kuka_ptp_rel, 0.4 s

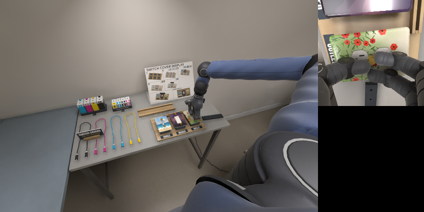R joints 89 82 -106 111 -73 -7 141, 553 -611 920, 1 0 -100, 92 -39 1, 0, tips 0 -12 158, 15 14 160, -15 5 157. Torso joints 815. Base. Head -32 43. Camera 124 -54 1636, 62 -38 -69, -53 -85 0

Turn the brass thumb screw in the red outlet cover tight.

PTP_REL {A1 3.40, A2 0.04, A3 -3.78, A4 0.45, A5 0.57, A6 0.20, A7 19.20}
SET_torso({t1 -1.2})
